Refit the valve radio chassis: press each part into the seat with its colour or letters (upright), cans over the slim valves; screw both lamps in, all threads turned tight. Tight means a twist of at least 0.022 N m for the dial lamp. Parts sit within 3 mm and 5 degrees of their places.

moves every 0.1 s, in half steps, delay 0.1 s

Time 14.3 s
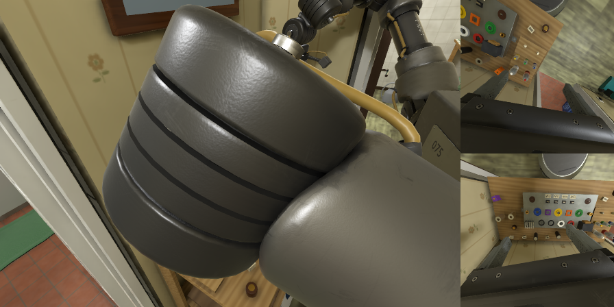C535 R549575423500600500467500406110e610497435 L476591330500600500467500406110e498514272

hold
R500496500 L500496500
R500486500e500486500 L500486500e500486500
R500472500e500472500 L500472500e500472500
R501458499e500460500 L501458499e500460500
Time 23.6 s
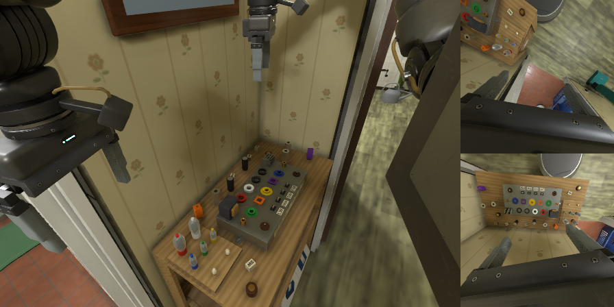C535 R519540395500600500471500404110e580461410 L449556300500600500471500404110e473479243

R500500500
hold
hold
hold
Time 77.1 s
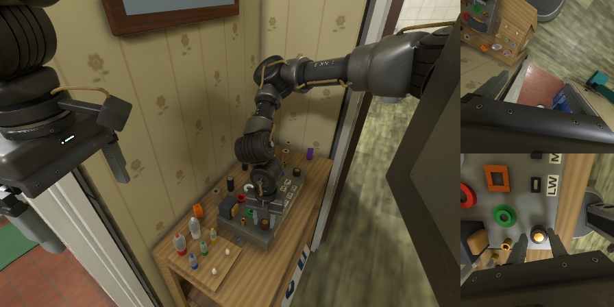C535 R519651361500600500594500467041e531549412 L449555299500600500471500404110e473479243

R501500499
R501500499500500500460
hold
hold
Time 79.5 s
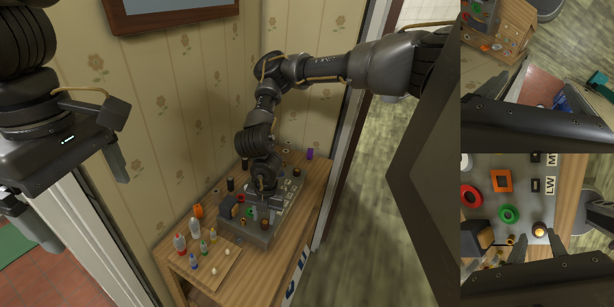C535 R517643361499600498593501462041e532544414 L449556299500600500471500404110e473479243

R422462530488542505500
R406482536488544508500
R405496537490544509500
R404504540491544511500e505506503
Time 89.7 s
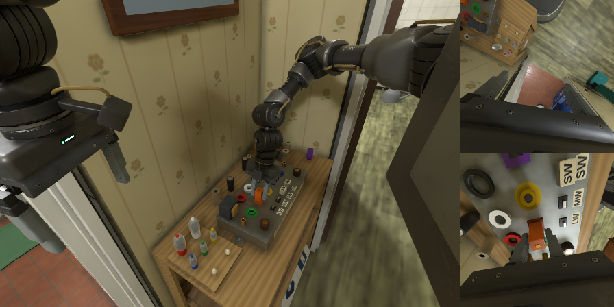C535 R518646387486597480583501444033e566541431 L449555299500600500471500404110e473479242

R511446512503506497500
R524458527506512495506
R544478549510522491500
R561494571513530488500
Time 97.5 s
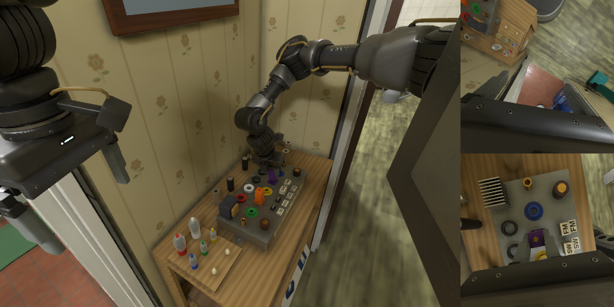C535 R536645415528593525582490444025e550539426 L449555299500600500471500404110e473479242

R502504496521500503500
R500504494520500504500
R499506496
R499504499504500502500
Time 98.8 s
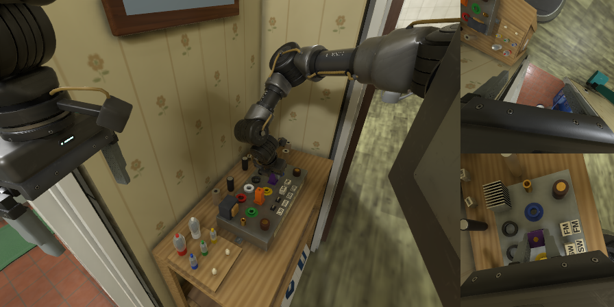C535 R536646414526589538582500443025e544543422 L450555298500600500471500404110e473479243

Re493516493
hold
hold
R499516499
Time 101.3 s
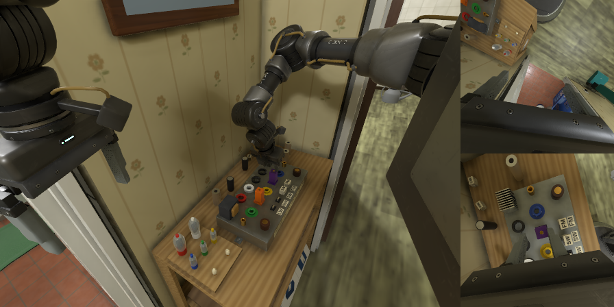C535 R532634414525592531577500436043e545531424 L449555299500600500471500404110e473479243

R411518505482544519500
R408522505485544522500
R409522506486544523500
R413524505487542525500
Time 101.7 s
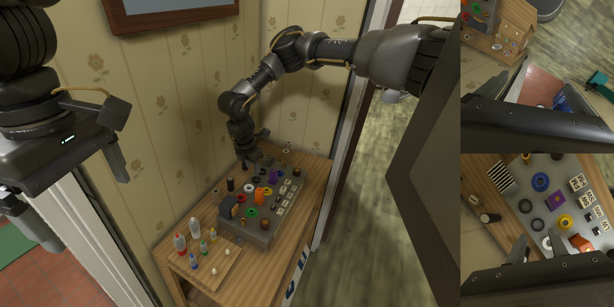C535 R513637415520597513554500416043e544533424 L449556300500600500471500404110e473479243

R420524507492538524500
R432524508495532521500
R449522506496526517500e490516492
R464518502498520513500
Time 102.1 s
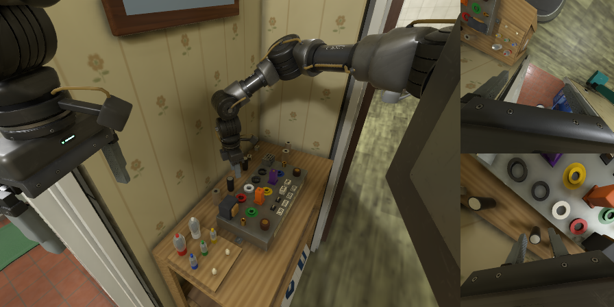C535 R497642417506600502529500404043e542538422 L449555299500600500471500404110e473479243

R482514500498512507500
R493508501498506504500
R500504500
hold
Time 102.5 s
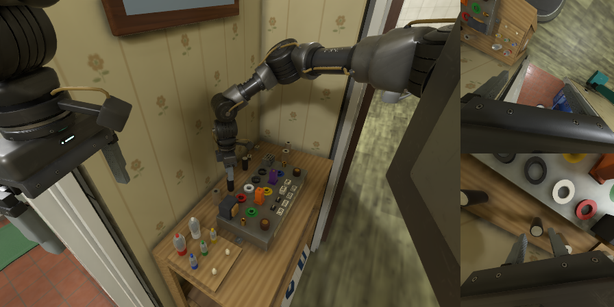C535 R492645417501600500519500402043e541540421 L449556299500600500471500404110e473479242

hold
R500520500
R500542500
R501552501
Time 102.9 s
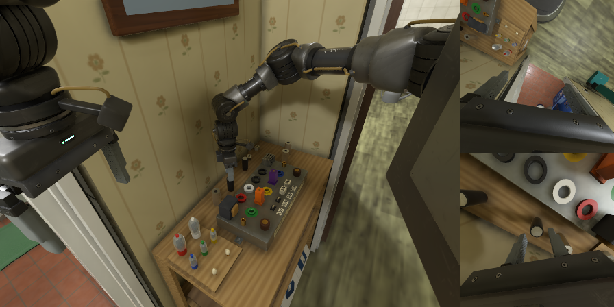C535 R492646417500600500519500402043e541541421 L449555299500600500471500404110e473479242

R500548500501500501500
R500538500
R500524500
R501512499
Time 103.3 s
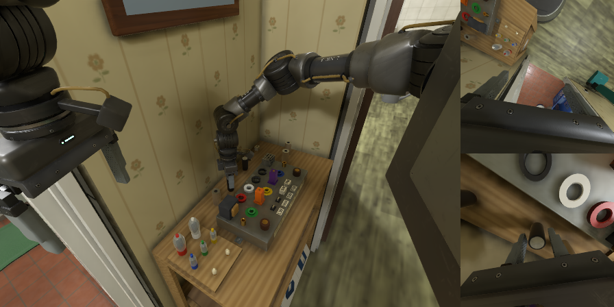C535 R492657417500600500519500402043e539548418 L449556300500600500471500404110e473479242

R500504497
R499502499
hold
R501500501500500500460
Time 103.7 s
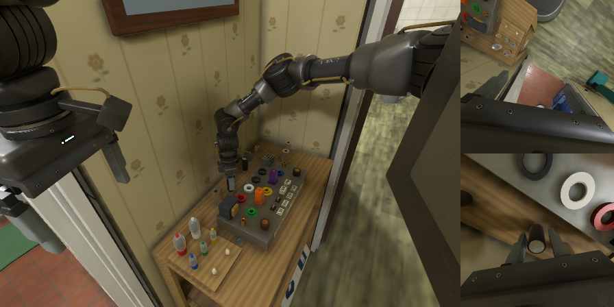C535 R492659417499600500519500402043e539549418 L449555299500600500471500404110e473479242

R501500501500500500460
R500500500500500500463
hold
hold
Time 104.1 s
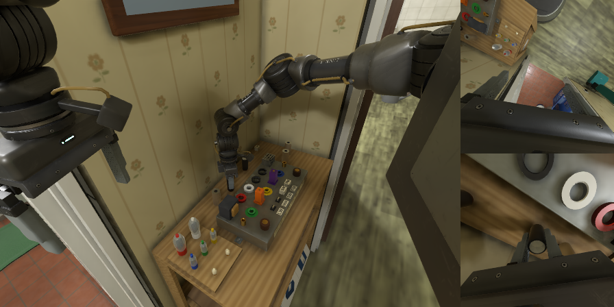C535 R492659417499600500519500402029e539549418 L449555299500600500471500404110e473479242

hold
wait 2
R501484499500498500500
R504464499500494500500
R516444499500490500500
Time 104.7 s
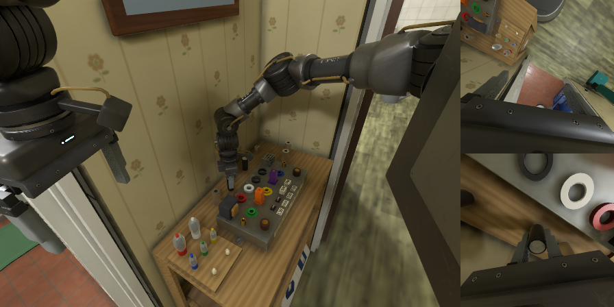C535 R492657417499600500520500402029e539548418 L449556299500600500471500404110e473479242

R530432500500486500500e531448531
R552436499500482500500
R575448497499480499500
R587466498499480499500
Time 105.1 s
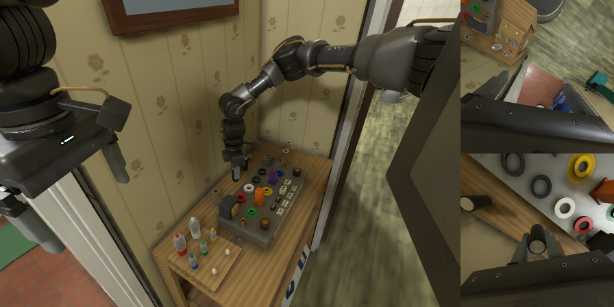C535 R498645417499600501529501404029e547539424 L449556299500600500471500404110e473479242

R579480499500482500500
R568494498500486500500
R552502499499490499500
R531510499499494499500
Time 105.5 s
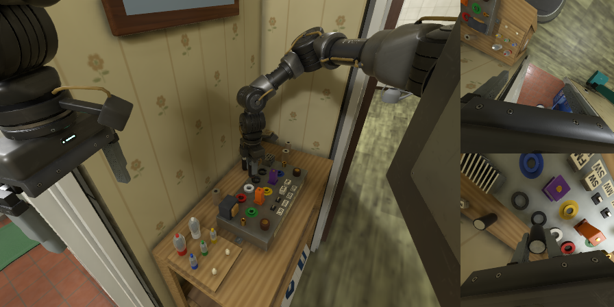C535 R516641417499600500542501409029e562535431 L449555300500600500471500404110e473479242

R514514498500496500500
R504510499
hold
hold
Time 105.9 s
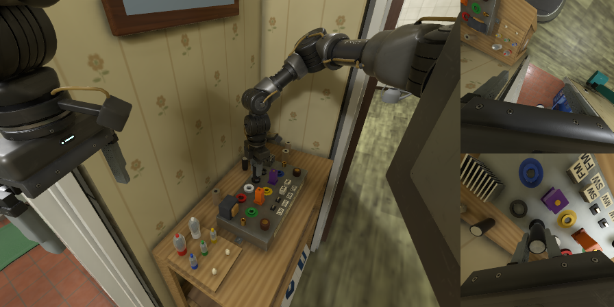C535 R519643417499600500544500410029e565536432 L449556299500600500471500404110e473479242

hold
R500504500
R499510501501500499500
R497512500
R499510499
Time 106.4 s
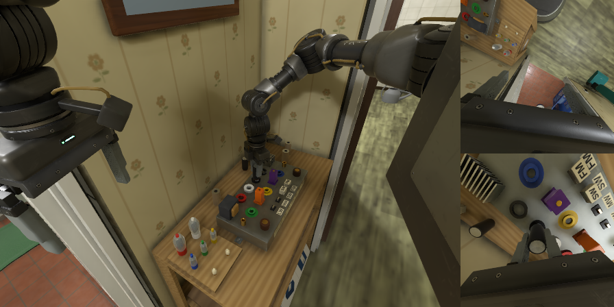C535 R518644417500600500544500410029e564536432 L449555299500600500471500404110e473479242

R501510499
R501516499e489504497
R501530499
R500540500
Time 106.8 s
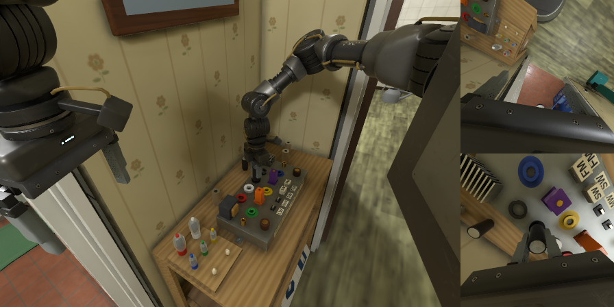C535 R518646417500600501544501410029e563537431 L449555299500600500471500404110e473479243

R500534500
hold
hold
hold
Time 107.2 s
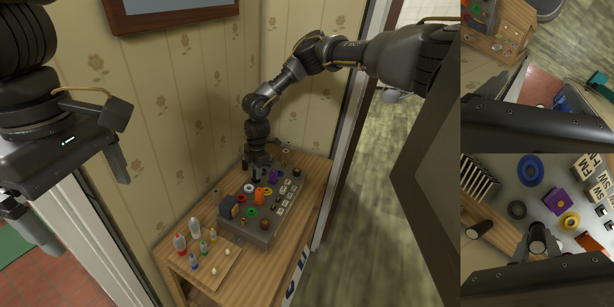C535 R518647417499600501544501410029e562537431 L450555298500600500471500404110e473479243

R500514500
R500498500
R500494500
hold
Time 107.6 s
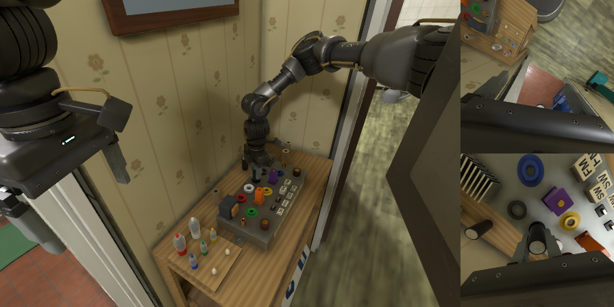C535 R518647417500600501544501410029e563537431 L449556299500600500471500404110e473479242

hold
hold
R500496500500500500510
R500498500500500500508
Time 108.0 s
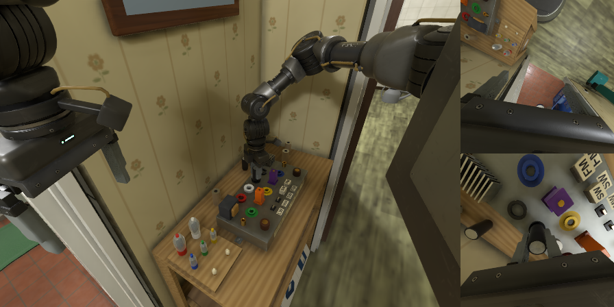C535 R518647417500600500544500410029e563537431 L449555299500600500471500404110e473479242

hold
hold
hold
hold
hold
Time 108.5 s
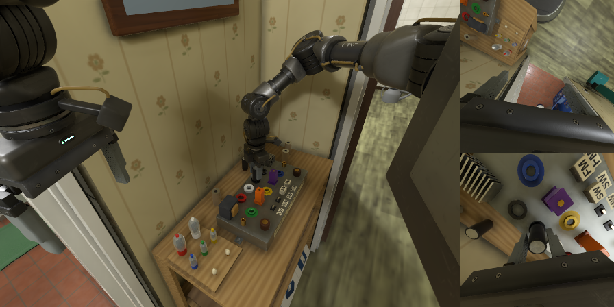C535 R518646417500600501544500410037e563537431 L449555299500600500471500404110e473479242

hold
R500474500
R500448500500502500500
R498430504500510500500
R496430514500520500506
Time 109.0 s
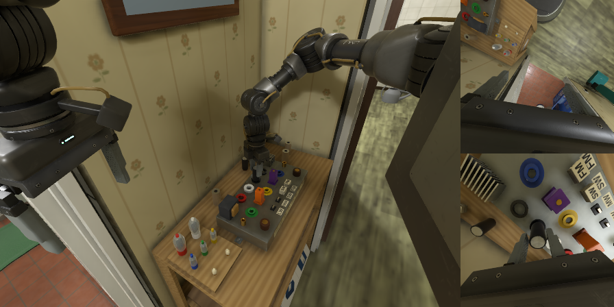C535 R518641417500600501543500410037e565535432 L449556300500600500471500404110e473479243

R489450539500532500500
R484484563499540499500e497486500
R479514581499548499500
R474532588500550500500
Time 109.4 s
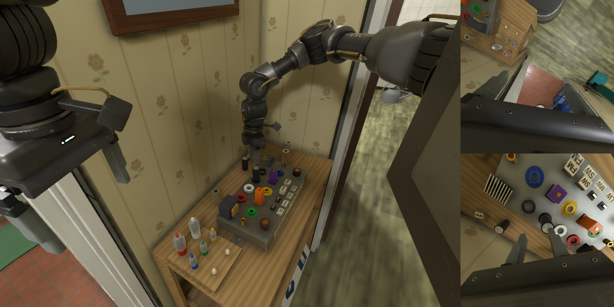C535 R517631425500600500524500403043e567530433 L449555299500600500471500404110e473479243

R476542586500552500500
R477544580501550501500
R482540564501542501500
R487536552501534501500
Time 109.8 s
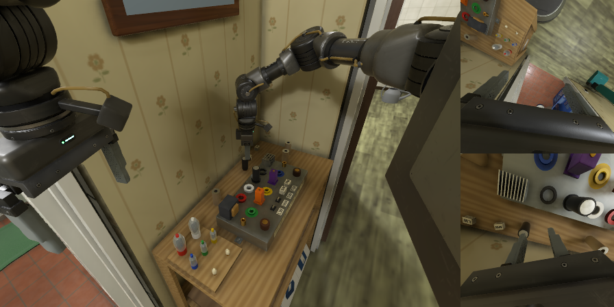C535 R511639442500600499487499401043e561535431 L449556300500600500471500404110e473479242

R493528534501524501500
R495522518500516500500
R497512505501508499500
hold
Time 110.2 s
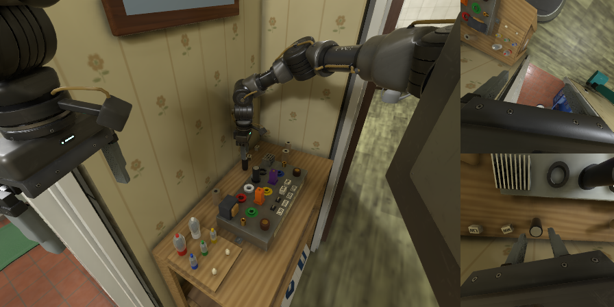C535 R509645450500600499468499405043e555541428 L449556299500600500471500404110e473479242

hold
hold
hold
hold
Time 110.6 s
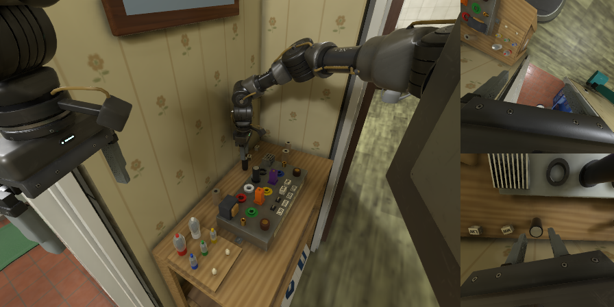C535 R509646450500600500467500406043e555541428 L449555299500600500471500404110e473479242

R501520501
R503542503
R501552501
R499548501
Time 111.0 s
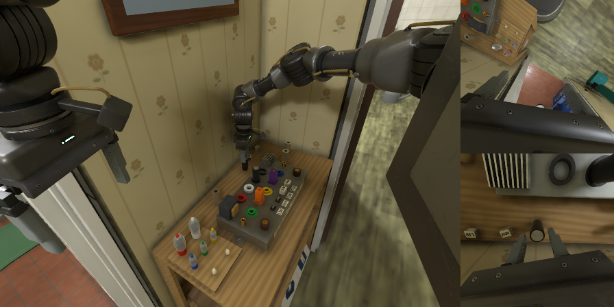C535 R510650451500600500467500406043e554544427 L449555299500600500471500404110e473479243

R500538500
R500524500
R500512500
hold
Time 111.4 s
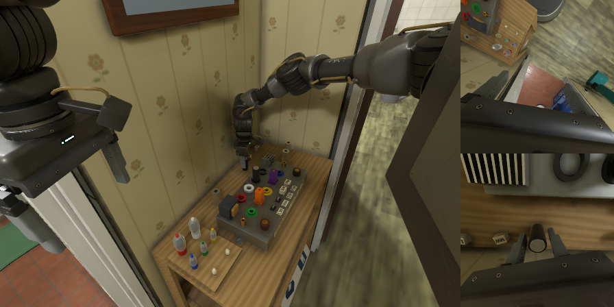C535 R509658451500600500467500405043e551550424 L449556299500600500471500404110e473479242

hold
R500500500499500501460
R500500500499500501460
R501500499500500500460
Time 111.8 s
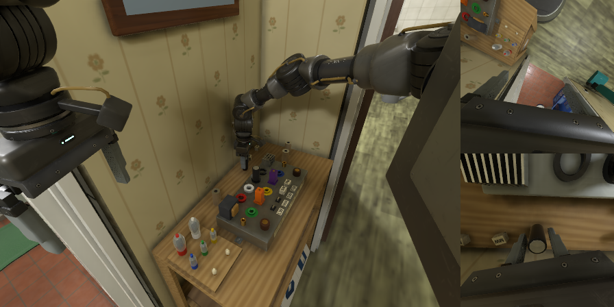C535 R509659451500600500467500405043e550551423 L449556299500600500471500404110e473479242

R501500499500500500469
hold
R500500500
hold
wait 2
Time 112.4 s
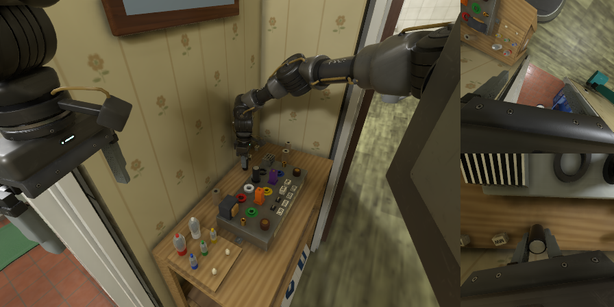C535 R509659451500600499467499406029e551551423 L449556299500600500471500404110e473479242

hold
R502484496
R508466490
R520446477e544446531
R532432461500496500500
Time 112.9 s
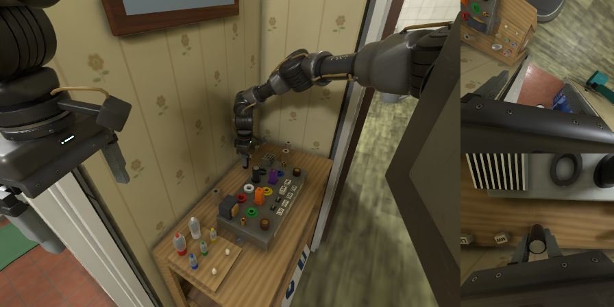C535 R510655449500600500467500406029e553548425 L449556300500600500471500404110e473479243

R539426451500482500500
R541428447500468500500
R543436446500460500500
R541446447499458499500
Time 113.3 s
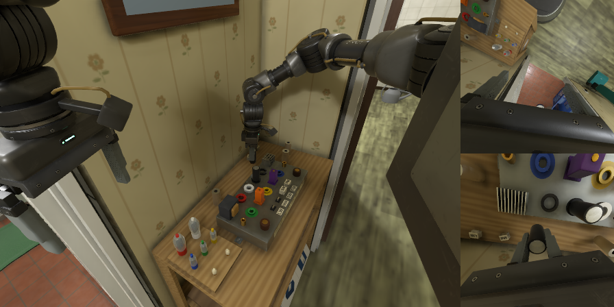C535 R517641441499600500479500402029e567536432 L449555299500600500471500404110e473479243

R538474452499462499500
R532500458499466499500
R521528473499472499500
R511540485500476500500
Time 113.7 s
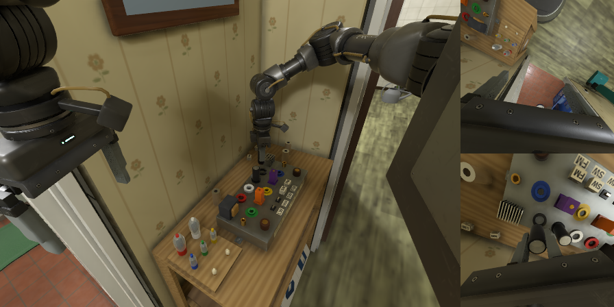C535 R526636430500600500509500400029e576532434 L449555299500600500471500404110e473479243

R503538495500484500500
R501524499500490500500
R500512500
hold
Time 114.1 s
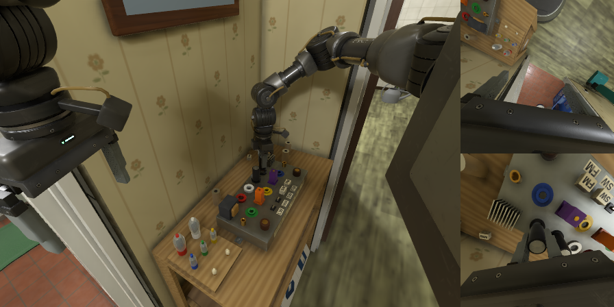C535 R527643429500600500519500402029e575535434 L449556300500600500471500404110e473479242

hold
hold
R500504500
R501508499
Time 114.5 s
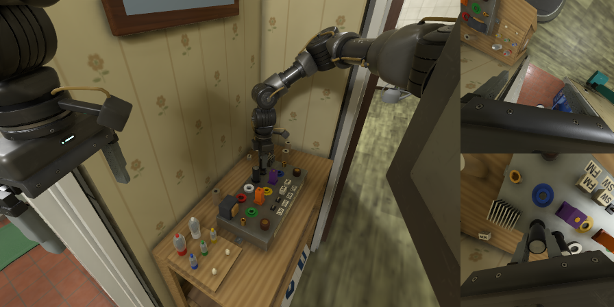C535 R527643429500600500519500402029e575536434 L449555299500600500471500404110e473479242

R501508499
R500508500
R500510500
R501516499
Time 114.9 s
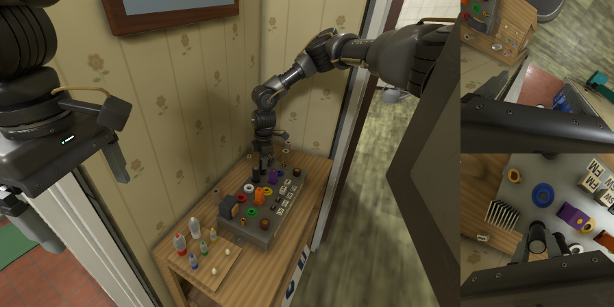C535 R527645429500600500519500402029e574536434 L449556299500600500471500404110e473479242

R501528499e486510496
R501538499e485516495
R501536499e489512497
R503532500
